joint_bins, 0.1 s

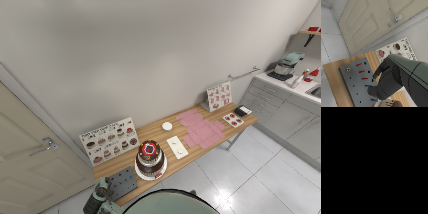R joints -80 -8 110 -24 -76 9, 230 377 932, 24 -24 -94, 44 89 -11, 14, tips 20 33 149, 20 80 150, 8 52 89, -13 49 80. Torso joints 829. Base. Head 13 42. Camera 111 19 1816, 72 17 -67, 22 -97 0

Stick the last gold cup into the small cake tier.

115 133 111 115 132 153 31 128 128 128 128 128 128 128 128 128 128 128 128 128 128 128 128 128 128
